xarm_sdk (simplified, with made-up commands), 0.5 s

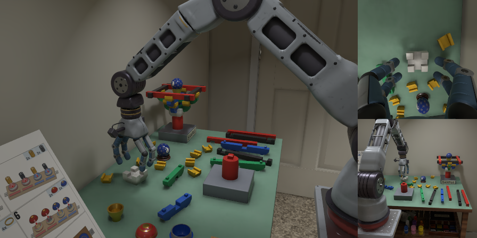R 927 -41 849, 0 0 -100, 98 -20 0, 73, tips 18 -45 146, 18 44 146, -18 44 147, -18 -44 146. Base. Camera 494 672 1263, 35 -88 -32, -93 -36 -2
arm.set_servo_cartesian([927.4, -41.3, 849.0, 179.8, 0.2, 78.6])
arm.set_gripper_position(492)
arm.move_thumb(18.1, -44.8, 146.2)
arm.move_index(18.4, 44.2, 146.4)
arm.move_middle(-18.4, 44.0, 146.5)
arm.move_ring(-18.4, -44.0, 146.2)
base.move(0.0, 0.0, 0.0)

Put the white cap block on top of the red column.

arm.set_servo_cartesian([927.4, -41.1, 823.4, 179.7, 0.2, 78.6])
arm.set_gripper_position(438)
arm.move_thumb(18.1, -42.7, 146.2)
arm.move_index(18.4, 42.2, 146.4)
arm.move_middle(-18.4, 43.0, 146.5)
arm.move_ring(-18.4, -41.9, 146.2)
base.move(0.1, 0.0, 0.0)
